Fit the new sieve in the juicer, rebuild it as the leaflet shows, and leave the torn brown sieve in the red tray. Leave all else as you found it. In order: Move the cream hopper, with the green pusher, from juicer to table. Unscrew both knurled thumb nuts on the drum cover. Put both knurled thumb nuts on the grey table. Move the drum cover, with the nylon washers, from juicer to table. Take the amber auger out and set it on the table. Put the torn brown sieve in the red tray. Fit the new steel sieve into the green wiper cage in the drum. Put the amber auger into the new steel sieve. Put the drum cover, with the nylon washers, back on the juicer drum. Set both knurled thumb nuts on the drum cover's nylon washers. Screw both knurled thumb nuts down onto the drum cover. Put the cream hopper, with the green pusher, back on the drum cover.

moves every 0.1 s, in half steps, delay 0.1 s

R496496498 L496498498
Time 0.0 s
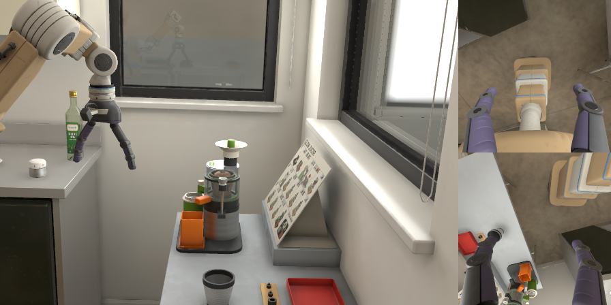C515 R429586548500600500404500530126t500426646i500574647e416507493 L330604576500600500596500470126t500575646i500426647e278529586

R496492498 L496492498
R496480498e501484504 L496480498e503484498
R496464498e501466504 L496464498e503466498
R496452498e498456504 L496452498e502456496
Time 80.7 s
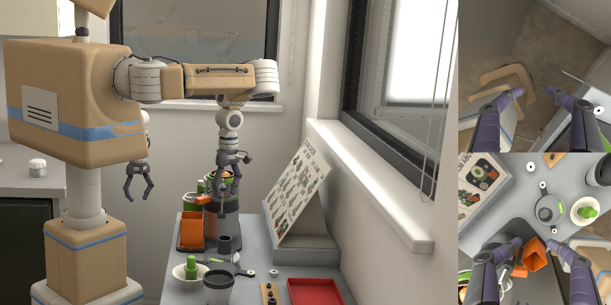C515 R504631635500600500432500427037t500472646i500526646e523538589 L420672721500600500587500550035t500526646i500474646e380564724

R491440582500546500500t500500501i500500501e462452571
R492448586500546500500t500506499i500490498e456460573
R492456589500546500500t500501500i500499500e451480573
R490464590500546500500t500501500e444492576
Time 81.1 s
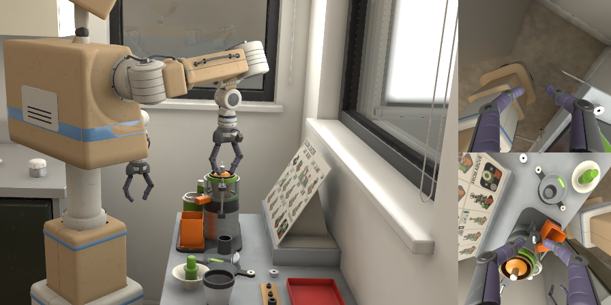C515 R502618656500600500409500459025t500478646i500519646e512527607 L420672721500600500587500550035t500526646i500474646e380564724

R491474592500546500500i500504501e431492580
R494482585502544499500e428500575
R495494569502538499500
R495504545502526499500
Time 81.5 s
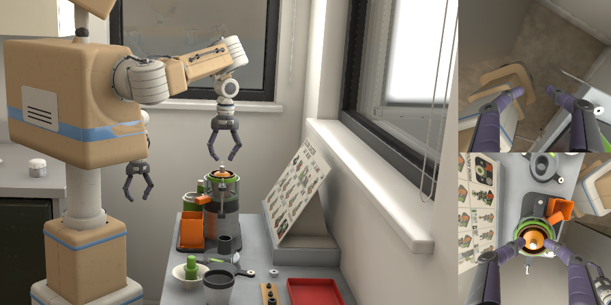C515 R501614673500600499401499487029t500477646i500523647e501526620 L420672722500600499587500550035t500526646i500474646e380564724

R497506524503514498500
R500506507503506498500
hold
hold
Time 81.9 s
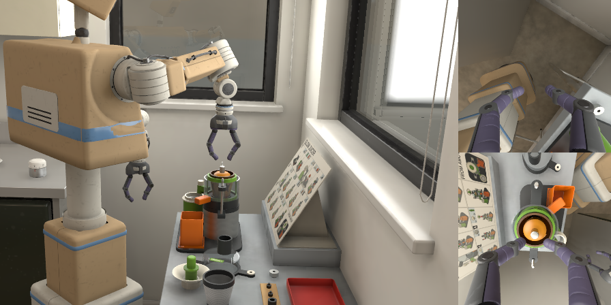C515 R500616678500600500400500498029t500477646i500523647e494529626 L420672722500600500587500550035t500526646i500474646e380564724

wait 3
R500498493
R500500490
hold
R498498494
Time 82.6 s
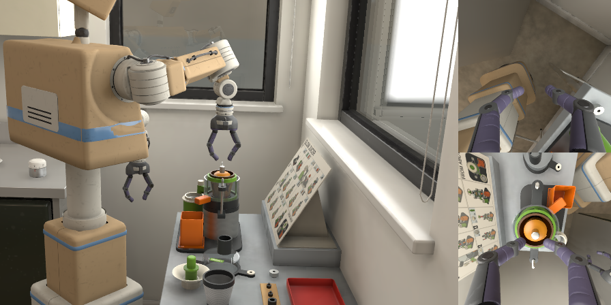C515 R500616678501600500400501497029t500477646i500523647e495529625 L420672722500600499587500550035t500526646i500474646e380564724

hold
hold
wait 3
R498510494t500503499i500496499
R497522495t500508498i500489497
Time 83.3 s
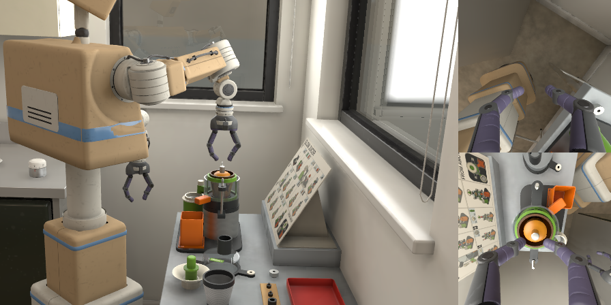C515 R500617678500600500400500497028t500477646i500522646e495530625 L420672722500600500587500550035t500526646i500474646e380564724

R497530495t500503499i500495499
R498530497t500498501i500502501
R499524496
R499514496500500500500t500498501
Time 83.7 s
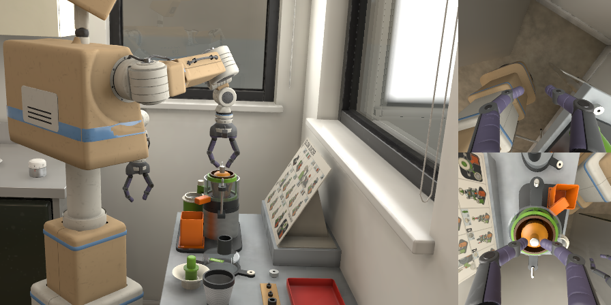C515 R500623678500600500400500497022t500480646i500518646e495534626 L420672722500600500587500550035t500526646i500474646e380564724

R498506494
hold
hold
R499498496t500506500i500494500
Rt500502499i500497499
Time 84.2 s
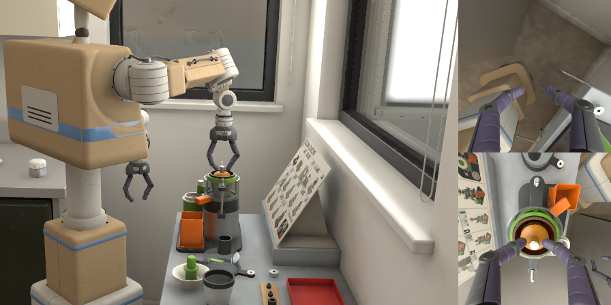C515 R500625678500600500400500497025t500478646i500520646e494535626 L420672722500600500587500550035t500526646i500474646e380564724

Rt500507498i500489497
Rt500505500i500496500
Rt500503501i500500501
Rt500502499i500494498
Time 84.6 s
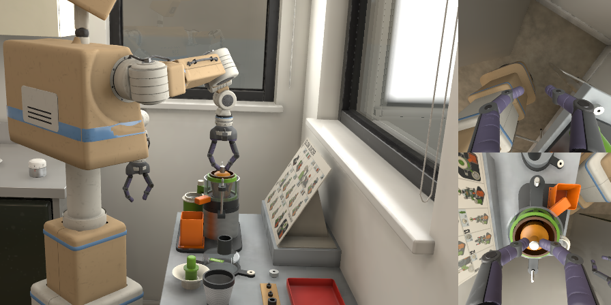C515 R500625678500600500400500497014t500484645i500515646e494535626 L420672722500600499587500550035t500526646i500474646e380564724

Rt500508496i500484493
Rt500513493i500477489
Ri500479490
Rt500514494i500478490
hold
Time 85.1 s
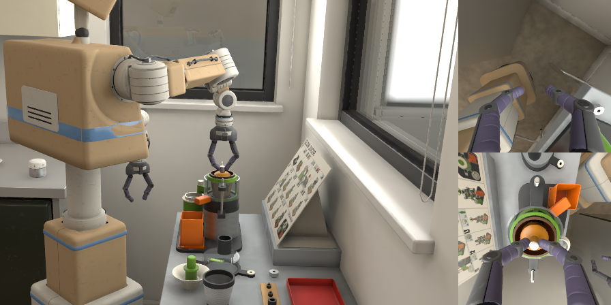C515 R500625678500600500400500497012t500485645i500513645e494535626 L420672722500600499587500550035t500526646i500474646e380564724

Ri500479490
hold
R498494497
R498484497
R498472494
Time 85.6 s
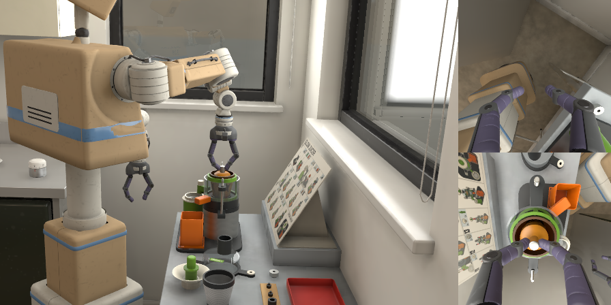C515 R500625678500600500400500497011t500485645i500513645e494535626 L420672722500600499587500550035t500526646i500474646e380564724

R498456494
R498440494
R498422494
R500410493e487440495
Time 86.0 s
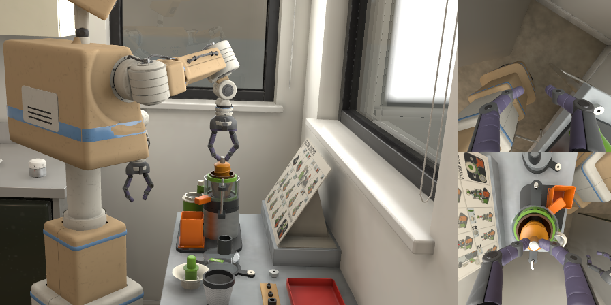C515 R500612678501600500400501497011t500485645i500513645e495527625 L420672722500600499587500550035t500526646i500474646e380564724

R502424489e488448494
R509444479e499462488
R527466454e526466467
R545480429e550470443
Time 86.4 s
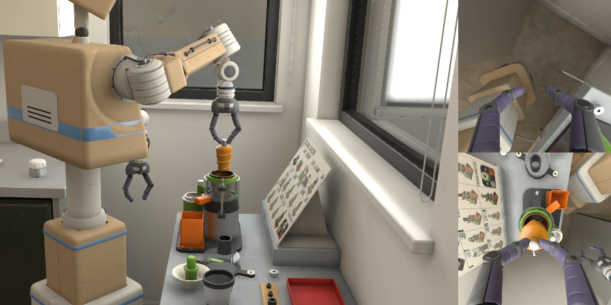C515 R502600675500600500400501497011t500485645i500513645e495518622 L420672722500600499587500550035t500526646i500474646e380564724

R556496412e561482430
R558512408
R556530412
R552548417
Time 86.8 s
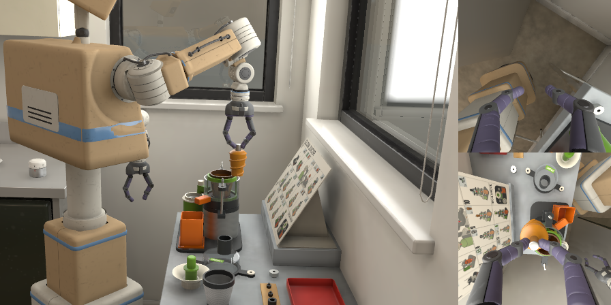C515 R514602658500600501400500497011t500485645i500513645e508514607 L420672721500600500587500550035t500526646i500474646e380564724

R543564429
R538576439
R533586450
R525594458
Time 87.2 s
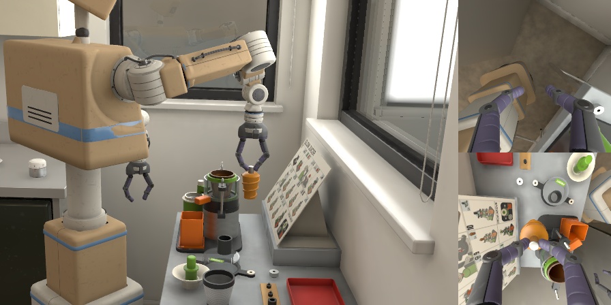C515 R524617643500600500400500497011t500485645i500513645e518521595 L420672721500600500587500550035t500526646i500474646e380564724

R517598469
R513598476
R507602483e502584506
R504604488e495584513
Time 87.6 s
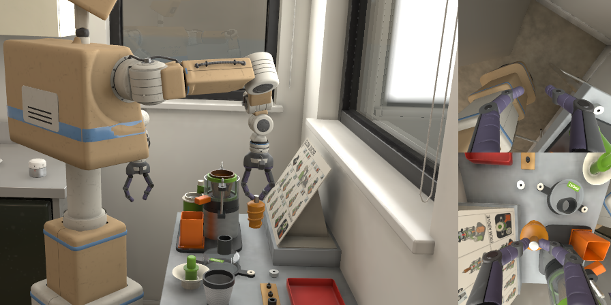C515 R528640637500600499400500497011t500485645i500513645e521535593 L420672721500600500587500550035t500526646i500474646e380564724

R501594492
R499576496
R497554500
R497536500
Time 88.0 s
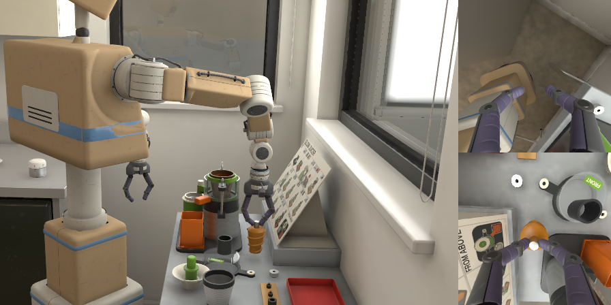C515 R529659635500600499400500497011t500485645i500513645e519550596 L420672721500600500587500550035t500526646i500474646e380564724

R496520501
R497510500
hold
hold
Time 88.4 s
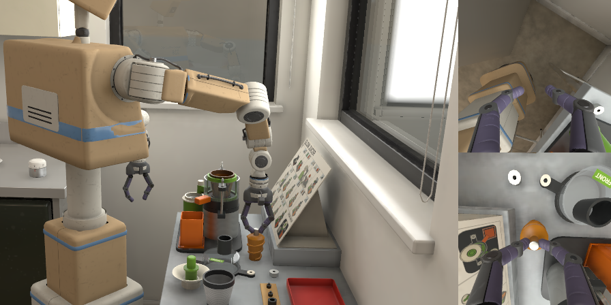C515 R529664636500600500400500497011t500485645i500513645e518555597 L420672721500600500587500550035t500526646i500474646e380564724

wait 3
R498498497t500507497i500489496
Rt500501500i500499500
Rt500498500i500502500
R497498500t500496500i500504500
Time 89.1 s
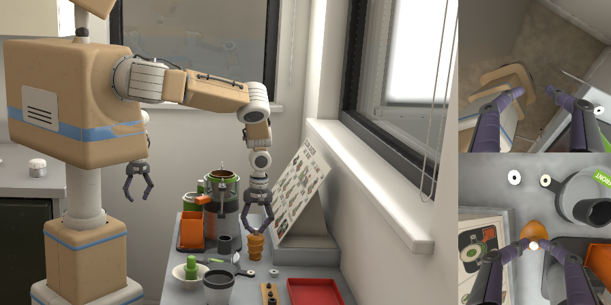C515 R529664636500600500400500497015t500483645i500515646e518555597 L420672721500600500587500550035t500526646i500474646e380564724

hold
hold
Ri500503500
Rt500499501
Ri500503501
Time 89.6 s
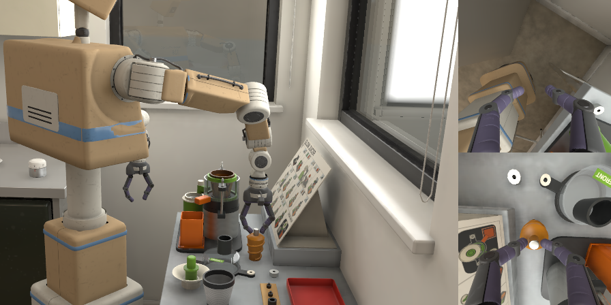C515 R529664636500600500400500497021t500480645i500518646e518556597 L420672721500600500587500550035t500526646i500474646e380564724

Rt500499501
R499486498t500499500
R499470498
R497454500t500488500i500512500
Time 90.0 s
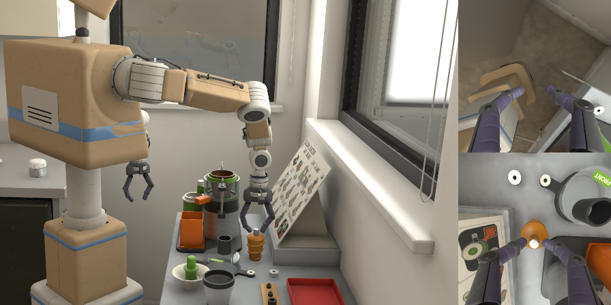C515 R529663636500600500400500497025t500479646i500521647e518555597 L420672721500600500587500550035t500526646i500474646e380564724

R500438503t500477500i500524500
R500430510t500468500i500533500
R501424519t500476500i500526500
R500422527i500515499
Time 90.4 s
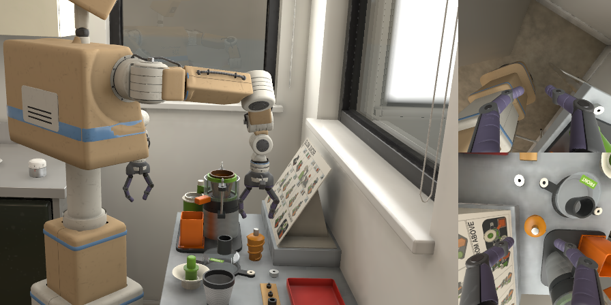C515 R530647638501600500400501497087t500447647i500551647e520544595 L420672721500600500587500550035t500526646i500474646e380564724

R497424534
R492426545
R487432551
R480440555
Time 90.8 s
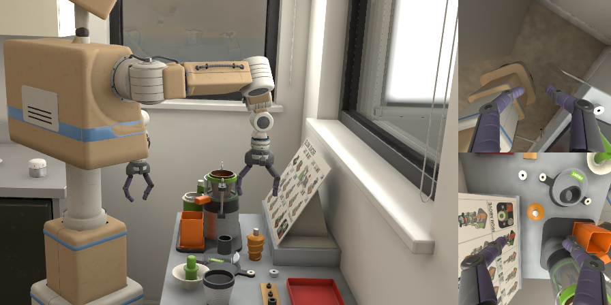C515 R529634646500600500400500497096t500444646i500556647e519538598 L420672721500600500587500550035t500526646i500474646e380564724

R471446560
R460456562
R450464562
R443474557
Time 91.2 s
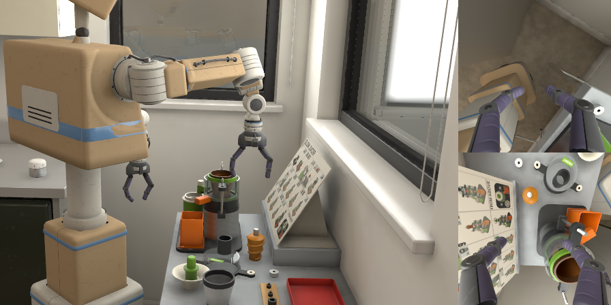C515 R521623661500600500400500497096t500443646i500556647e510532612 L420672721500600500587500550035t500526646i500474646e380564724

R437482554
R438490548
R439498543
R445504533
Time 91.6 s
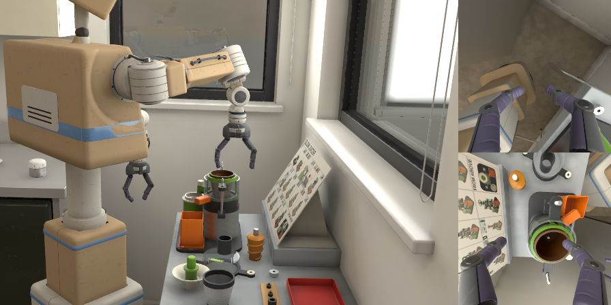C515 R508621673500600500400500497096t500443646i500556647e500533622 L420672722500600500587500550035t500526646i500474646e380564724

R454508522
R468510513
R482510505
R492506499
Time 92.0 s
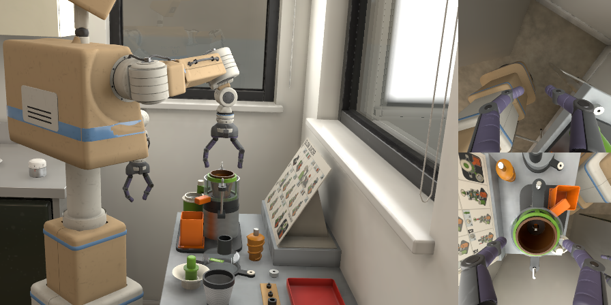C515 R500623677500600500400500497096t500443646i500556647e495535626 L420672722500600500587500550035t500526646i500474646e380564724

R495502496
hold
R499498496
hold
hold
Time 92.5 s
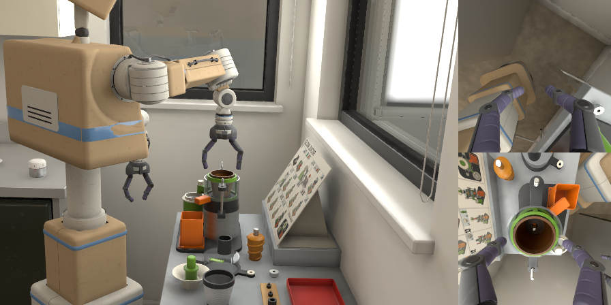C515 R500624678500600500400500497096t500443646i500556647e494535626 L420672722500600499587500550035t500526646i500474646e380564724

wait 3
R498508494t500503500i500496501
R498518494t500510500i500486501
R498520494t500504500i500494501
R498514494t500510500i500485500
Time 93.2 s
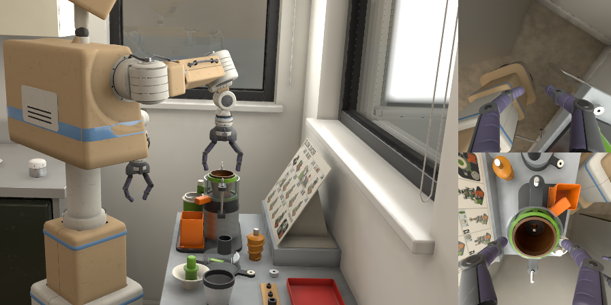C515 R500627678500600500400500497083t500450647i500549647e494538627 L420672722500600500587500550035t500526646i500474646e380564724

R499506496t500496499i500506499
R499502496i500502499
R498502494t500496500i500506499
R498502494i500502499
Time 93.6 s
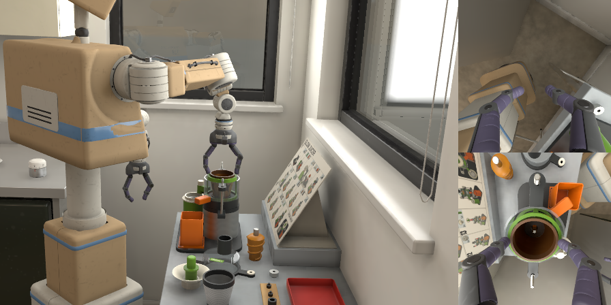C515 R500629678500600500400500497084t500448646i500549647e494538627 L420672722500600500587500550035t500526646i500474646e380564724

R498502494t500501500
R498504494t500501500
R498508497
R498510497i500500501
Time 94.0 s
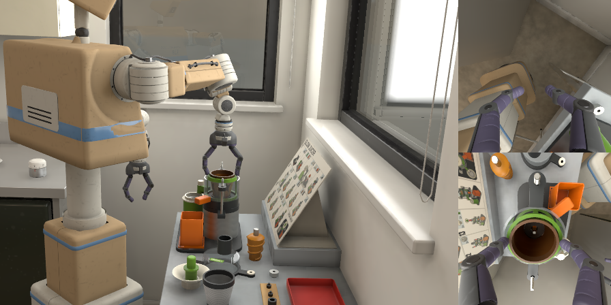C515 R500630677500600500400500497087t500448646i500551646e494539627 L420672722500600499587500550035t500526646i500474646e380564724

R498510494
Rt500512500i500487501
R499508496
Rt500512500
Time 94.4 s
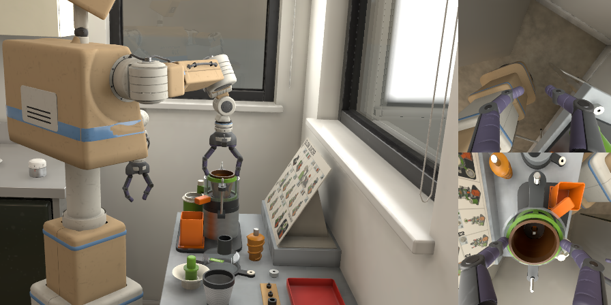C515 R500630677500600500400500497084t500450646i500551646e494540627 L420672721500600500587500550035t500526646i500474646e380564724

Rt500501501i500493501
Rt500508500i500481500
Rt500517499i500471497
Rt500520498i500468496
Rt500522498i500468496
Ri500467496
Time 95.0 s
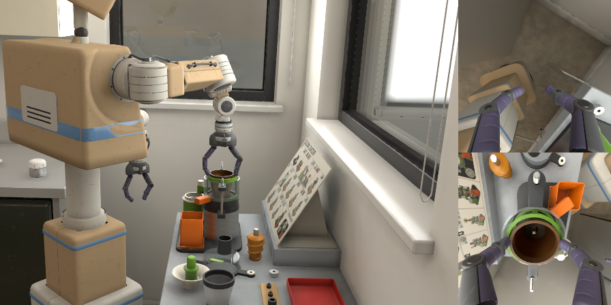C515 R500630678500600500400500497080t500452646i500548646e494540627 L420672722500600499587500550035t500526646i500474646e380564724

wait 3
R500502493
R500494493
R499484496
R499472496
R498458494
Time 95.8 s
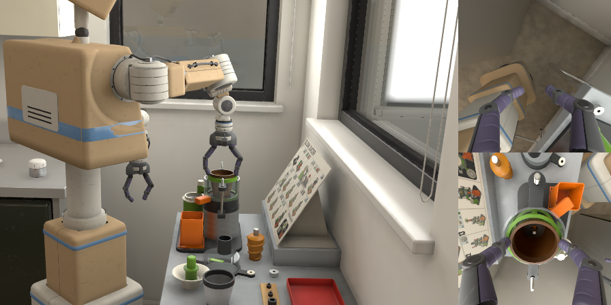C515 R500629678500600500400500497079t500452646i500547646e494539627 L420672722500600499587500550035t500526646i500474646e380564724

R498446494
R498432494
R498426494e493452497
R503438490e492452496
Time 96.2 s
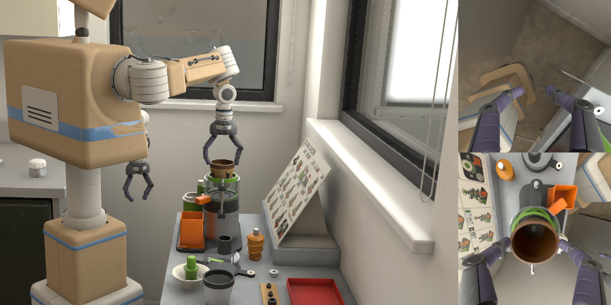C515 R500618678500600500400500497079t500452646i500547646e495532625 L420672722500600500587500550035t500526646i500474646e380564724

R510454486500504500500e498466494
R519468475500512500500e515478482
R531480461501520502500e529482472
R549488441501528502500e545484453
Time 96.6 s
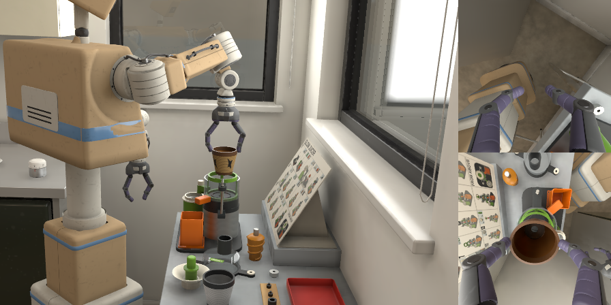C515 R502608675501600500400501502079t500452646i500547646e497523622 L420672722500600499587500550035t500526646i500474646e380564724

R564492424501532502500
R568498413500534500500
R569504410502534499500
R564512411502532499500
